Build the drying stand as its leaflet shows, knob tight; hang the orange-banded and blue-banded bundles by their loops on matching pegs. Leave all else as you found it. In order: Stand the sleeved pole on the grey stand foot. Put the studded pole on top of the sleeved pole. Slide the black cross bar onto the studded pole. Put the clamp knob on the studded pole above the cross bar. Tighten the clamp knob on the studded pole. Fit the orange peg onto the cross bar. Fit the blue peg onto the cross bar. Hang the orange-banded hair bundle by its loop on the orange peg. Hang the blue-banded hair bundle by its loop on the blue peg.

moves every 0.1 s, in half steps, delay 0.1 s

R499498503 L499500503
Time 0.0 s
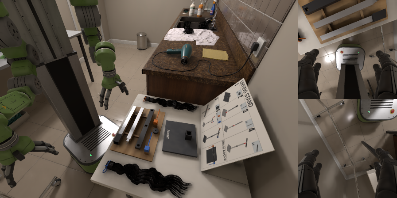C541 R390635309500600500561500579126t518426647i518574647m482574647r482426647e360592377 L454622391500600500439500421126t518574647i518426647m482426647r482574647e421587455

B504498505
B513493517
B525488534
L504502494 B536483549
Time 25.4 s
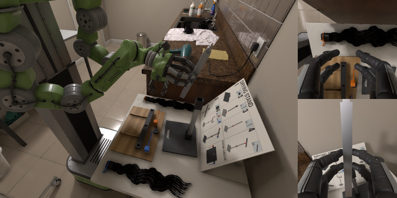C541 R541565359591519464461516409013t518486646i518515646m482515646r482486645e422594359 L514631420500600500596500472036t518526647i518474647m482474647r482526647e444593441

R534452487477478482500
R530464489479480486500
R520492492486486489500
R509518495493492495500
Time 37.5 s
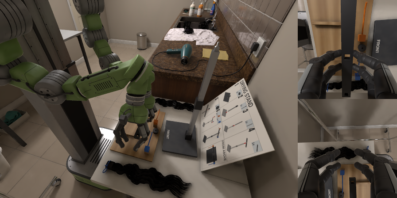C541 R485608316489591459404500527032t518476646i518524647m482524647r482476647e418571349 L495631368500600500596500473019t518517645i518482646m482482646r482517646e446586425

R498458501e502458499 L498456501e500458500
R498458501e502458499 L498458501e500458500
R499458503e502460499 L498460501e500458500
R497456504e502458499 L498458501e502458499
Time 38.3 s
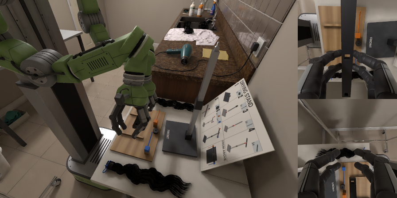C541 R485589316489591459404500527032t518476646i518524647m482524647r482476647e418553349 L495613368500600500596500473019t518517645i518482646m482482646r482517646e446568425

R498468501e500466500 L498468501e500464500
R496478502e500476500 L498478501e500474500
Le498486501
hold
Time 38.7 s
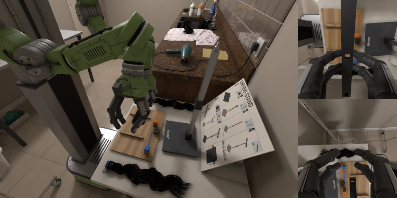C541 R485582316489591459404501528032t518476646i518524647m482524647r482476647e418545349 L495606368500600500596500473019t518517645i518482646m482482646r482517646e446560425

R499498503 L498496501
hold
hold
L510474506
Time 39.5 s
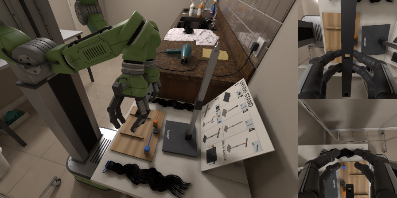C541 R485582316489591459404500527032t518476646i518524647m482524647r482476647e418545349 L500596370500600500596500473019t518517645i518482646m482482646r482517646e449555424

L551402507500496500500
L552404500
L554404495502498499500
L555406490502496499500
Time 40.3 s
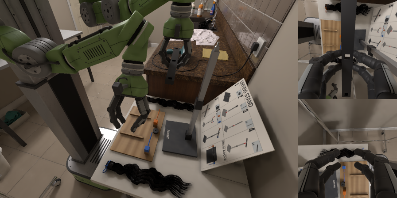C541 R485582316489591459404501527032t518476646i518524647m482524647r482476647e417545349 L524555367499600500597501478019t518517645i518482646m482482646r482517646e469520413

L560420464499498498500
L556426464499498498500
L549434468499498498500
Re504502500 L539448475499498498500e535432475
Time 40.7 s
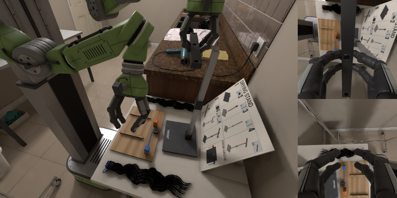C541 R485582316489591459404501527032t518476646i518524647m482524647r482476647e417545349 L538538360499600501598501480019t518517645i518482646m482482646r482517646e481502404

L528462481
L513480491
L502494499
hold
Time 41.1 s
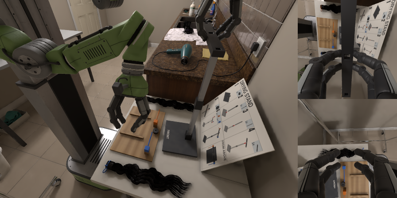C541 R485582316489591459404501527032t518476646i518524647m482524647r482476647e417545349 L545530355499600501598501480019t518517645i518482646m482482646r482517646e487491400

hold
hold
hold
L509500500499498498500
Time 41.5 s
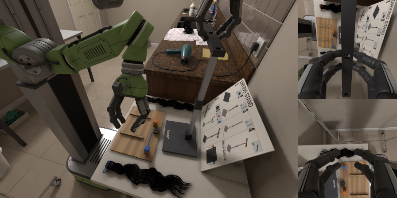C541 R485582316489591459404500527032t518476646i518524647m482524647r482476647e417545349 L545530355500600500598500481019t518517645i518482646m482482646r482517646e487491400

L519502497
L522502495
L522502495
L516508496
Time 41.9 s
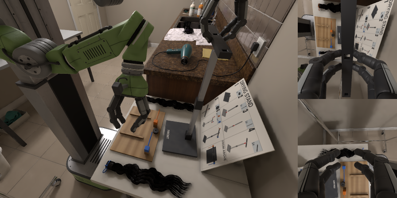C541 R485582316489591459404501527032t518476646i518524647m482524647r482476647e417545349 L549530354500600500598500481019t518517645i518482646m482482646r482517646e490491398

L508514498
L501516502500498500500
L497512504
L497506504499500498500
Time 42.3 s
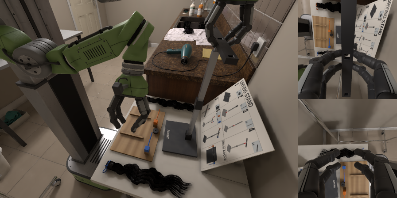C541 R485582316489591459404500527032t518476646i518524647m482524647r482476647e417545349 L552534353500600501598500482019t518517645i518482646m482482646r482517646e492492397

hold
hold
hold
hold
L493498504
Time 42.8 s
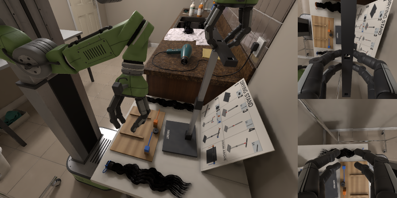C541 R485582316489591459404500527032t518476646i518524647m482524647r482476647e417545349 L552535353500600500598500482019t518517645i518482646m482482646r482517646e492493397

hold
hold
L496496505
hold
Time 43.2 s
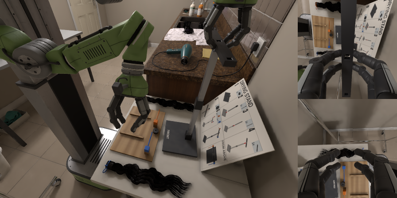C541 R485582316489591459404500527032t518476646i518524647m482524647r482476647e417545349 L551535353501600500598500482019t518517645i518482646m482482646r482517646e492494398

hold
L497502504501500502500
L497506504
L497508504501500502500
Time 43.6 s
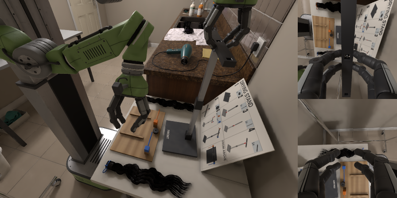C541 R485582316489591459404500527032t518476646i518524647m482524647r482476647e417545349 L551535353500600501598501482019t518517645i518482646m482482646r482517646e492493397

L497508504
L497508504
L497508504
L496508505
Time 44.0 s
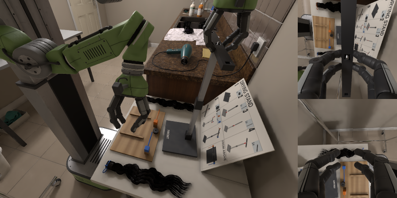C541 R485582316489591459404500527032t518476646i518524647m482524647r482476647e417545349 L552537353499600501598501482019t518517645i518482646m482482646r482517646e492494397

L495508503
L496504502
hold
hold
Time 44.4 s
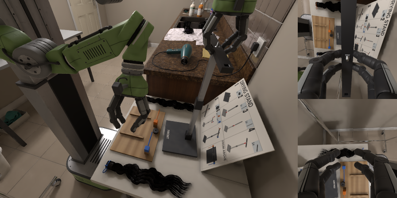C541 R485582316489591459404500527032t518476646i518524647m482524647r482476647e417545349 L551539353499600501598501482019t518517645i518482646m482482646r482517646e492496397

Lt500482492i500527487m500527487r500474488
Lt500501500i500501500m500501500r500499500
Li500499500m500499500r500501500
Lt500501500i500499500m500499500r500501500
Lt500501500i500499500m500499500r500501500
Lt500502500i500498500m500498500r500502500
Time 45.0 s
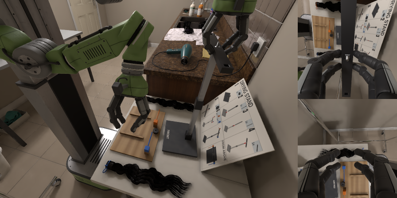C541 R485582316489591459404500527032t518476646i518524647m482524647r482476647e417545349 L551539353499600501598501482024t518519646i518480647m482480646r482520646e492496397

Lt500507500i500494500m500494500r500507500
Lt500507500i500494500m500494500r500507500
Lt500504500r500505500
L496498505i500498500m500498500
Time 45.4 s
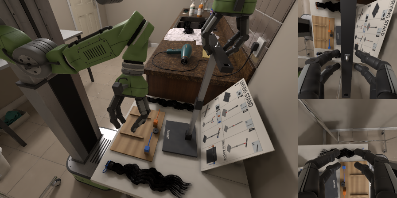C541 R485582316489591459404500527032t518476646i518524647m482524647r482476647e417545349 L552539353499600501598501482035t518526646i518475647m482475647r482526646e492496397

L496484505498500496500t500500501
L496456505498500492500
L482450509496500488500
L459468521496500484500
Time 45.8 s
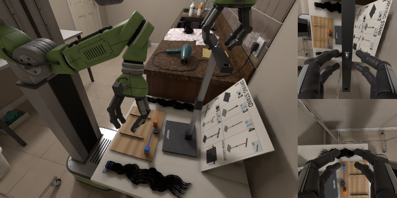C541 R485582316489591459404500527032t518476646i518524647m482524647r482476647e417545349 L551533353503600500598497482037t518527647i518473647m482473647r482527646e491495398

L442484532494500480500
L438504537495500482500
L436540533498500488500e435566536
L443574525499498494500e440564536
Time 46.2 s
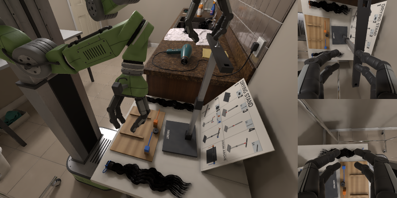C541 R485582316489591459404500528032t518476646i518524647m482524647r482476647e417545349 L540532359518598495597482482037t518526647i518473647m482473647r482527646e478505404

L460596514501498502500
L471604506503498505500
L475608504504498507500
L473608505502498508500
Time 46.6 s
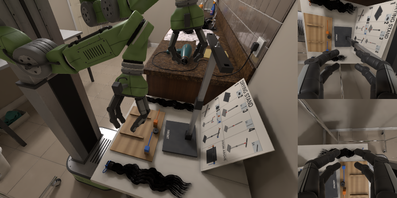C541 R485582316489591459404500527032t518476646i518524647m482524647r482476647e418546349 L532553362518598496597482484037t518526647i518473647m482473647r482527646e468521411

L472606507501498506500
L472604507501498506500
L471602506501498506500
L473604505500498504500
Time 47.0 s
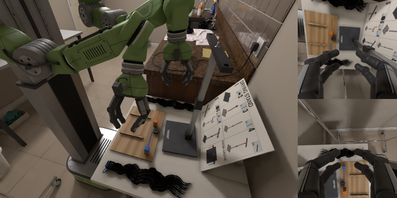C541 R485582316489591459404500527032t518476646i518524647m482524647r482476647e418546349 L526576363512599497598487485037t518526647i518473647m482473647r482527646e464535413

L475604504500498504500
L473604505500498504500
L473604505500498504500
L473604505500498504500
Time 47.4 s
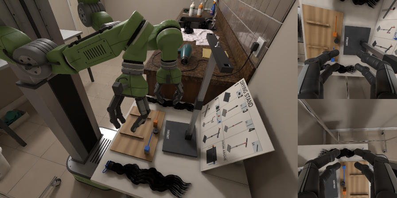C541 R485582316489591459404500527032t518476646i518524647m482524647r482476647e418546349 L520600363508600498599492486037t518526647i518473647m482473647r482527646e460547416

L474602507500498504500
L474604507500498504500
L473604505500498504500
L475600504500498504500
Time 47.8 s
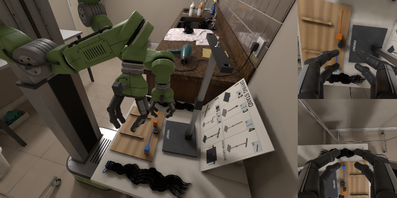C541 R485582316489591459404501527032t518476646i518524647m482524647r482476647e418546349 L515623364504600500599496488037t518526647i518473647m482473647r482527646e457555418

L478592505500498504500
L479576504499498503500
L484560504
L490540503498500501500
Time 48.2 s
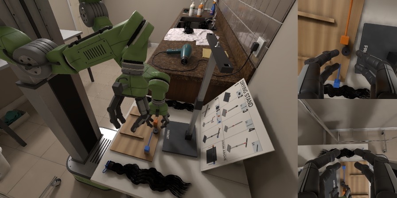C541 R485582316489591459404500527032t518476646i518524647m482524647r482476647e418546349 L510642365501600501599500490037t518526647i518473647m482473647r482527646e457559417

L495516503
hold
L498498501
hold
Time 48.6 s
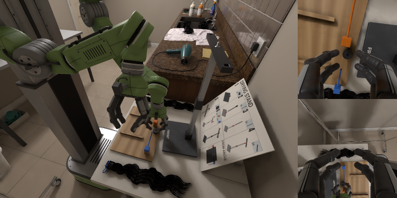C541 R485582316489591459404500527032t518476646i518524647m482524647r482476647e418546349 L509646365500600500599500490037t518526647i518473647m482473647r482527646e457560417

hold
hold
L502498499
hold
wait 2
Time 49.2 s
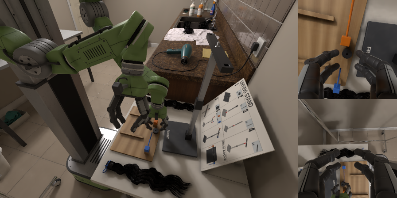C541 R485582316489591459404500527032t518476646i518524647m482524647r482476647e418546349 L510646365500600500599500490037t518526647i518473647m482473647r482527646e457559416

L498512501t500495500i500505500m500505500r500496500
L498524501
L498534501i500505500m500505500r500496500
L498536501t500496499i500505499m500505499r500496499
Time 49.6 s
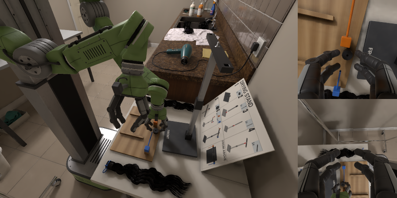C541 R485582316489591459404500527032t518476646i518524647m482524647r482476647e418546349 L510649365500600500599500490030t518523647i518476647m482476647r482524646e458559416

L498530501t500490497i500514496m500514496r500486496
L498522501t500499500i500501500m500501500r500499500
L496512502t500502501i500497501m500497501
hold
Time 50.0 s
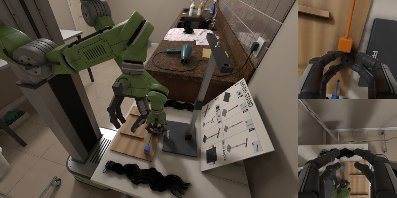C541 R485582316489591459404500527032t518476646i518524647m482524647r482476647e418546349 L510656364500600500599500490014t518516645i518486645m482486645r482515644e461559413

Lr500503501
L499498503500498500500t500501500
hold
hold
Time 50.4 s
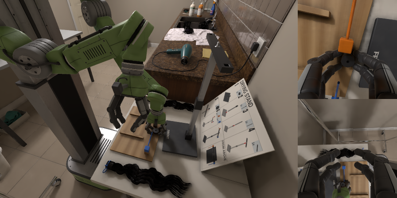C541 R485582316489591459404500527032t518476646i518524647m482524647r482476647e418546349 L509656365500600500600500490025t518520647i518479647m482479646r482521646e461559413

Lt500497500i500503500m500503500r500498500
Lt500495500i500505500m500505500r500496500
Lt500495500r500496500
Lt500495500i500505500m500505500r500496500
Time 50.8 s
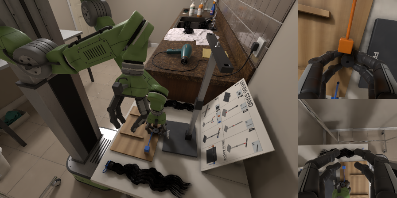C541 R485582316489591459404500527032t518476646i518524647m482524647r482476647e418546349 L510656365500600500600500490019t518517647i518482647m482482647r482519646e461559413

Lt500495500i500505500m500505500r500496500
Lt500495500i500505500m500505500r500496500
Lt500495500i500505500m500505500r500496500
Lt500500499i500505500m500500499r500495500
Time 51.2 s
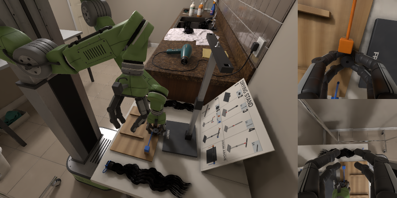C541 R485582316489591459404500527032t518476646i518524647m482524647r482476647e418546349 L510656365500600500600500490009t519512647i518487647m482486647r482515646e461559413

Lt500498499i500503499m500503499r500498499
Lt500494497i500508496m500508496r500493497
L498494501m500509497
L498472501i500506497
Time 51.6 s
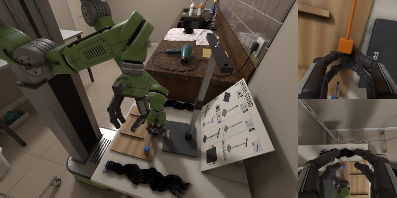C541 R485582316489591459404500527032t518476646i518524647m482524647r482476647e418546349 L509656365500600500600500491005t519511646i518489646m482487646r482514646e461559413

L499446503500498500500
L503424505500488500500i500504499
L504412507499476498500
L505416509497468499500r500493498
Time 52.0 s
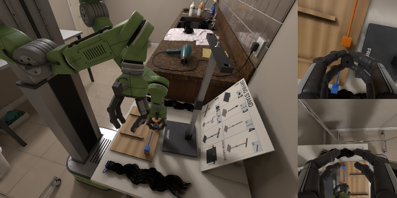C541 R485582316489591459404500527032t518476646i518524647m482524647r482476647e418546349 L510643365500600500600500497004t519510646i518490646m482488646r482513646e457560417

L507426510498464501500
L507430510501464502500
L507430510500464500500
L507430510498462501500
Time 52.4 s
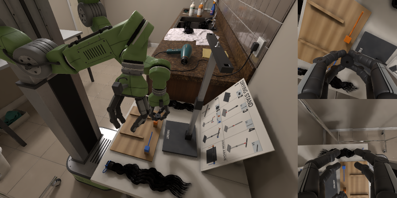C541 R485582316489591459404500527032t518476646i518524647m482524647r482476647e418546349 L511627367501600499597499523004t519510646i518490646m482488646r482513646e455559421

L507430510498462501500
L505430511500464500500
L505430511500462500500
L507432510500462500500
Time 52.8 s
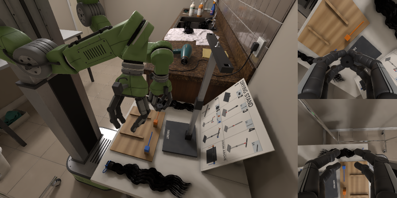C541 R485582316489591459404500527032t518476646i518524647m482524647r482476647e418546349 L513612369502600497587499549004t519510646i518490646m482488646r482513646e454557422

L507432510498462501500
L507430510498462501500
L507432510500464500500
L508434507500464500500
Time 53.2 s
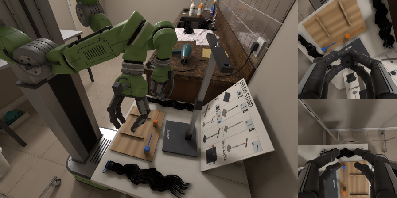C541 R485582316489591459404500527032t518476646i518524647m482524647r482476647e418546349 L515597371503600496570500572004t519510646i518490646m482488646r482513646e455553422

L508436507498464501500
L507438505498462501500
L507440505498462501500
L509440504498464501500
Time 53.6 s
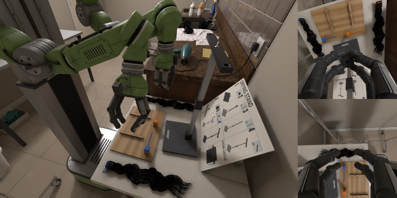C541 R485582316489591459404500527032t518476646i518524647m482524647r482476647e418546349 L517584372504600496547501588004t519510646i518490646m482488646r482513646e458548421

L509444504500464500500
L510446502500464500500t499497499r500493497
L510448502497464499500
L510448502497464499500
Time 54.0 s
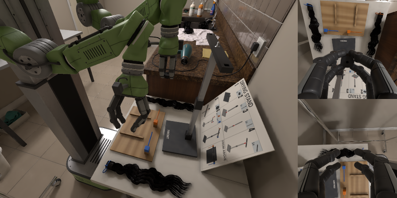C541 R485582316489591459404500527032t518476646i518524647m482524647r482476647e418546349 L519571373505600496521503598004t519510646i518490646m482488646r482513646e461541419

L511450499498464501500
L511452499498464501500
L512454498497464499500
L512458498497464499500
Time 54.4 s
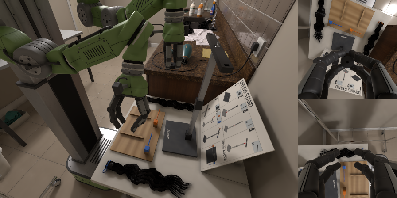C541 R485582316489591459404500527032t518476646i518524647m482524647r482476647e418546349 L522561372506600496493504600004t519510646i518490646m482488646r482513646e463533418

L512458496497464499500
L513460495496464500500
L515460494496464500500
L514462493497464499500
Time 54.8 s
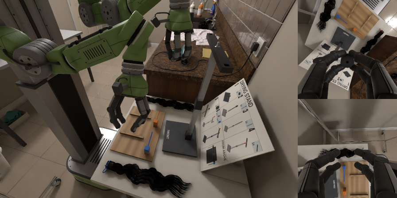C541 R485582316489591459404500527032t518476646i518524647m482524647r482476647e418546349 L526552371507600496466507594004t519510646i518490646m482488646r482513646e466525416

L513464491497464499500
L513468491495464498500
L515468490495464498500
L515470490496464500500
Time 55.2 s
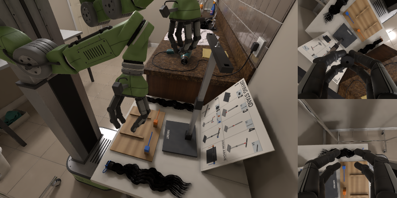C541 R485582316489591459404500527032t518476646i518524647m482524647r482476647e418546349 L529545368509599495441509580004t519510646i518490646m482488646r482513646e469518414

L517470489496464500500
L517472489497464499500
L517472489496464497500
L516474487495464498500
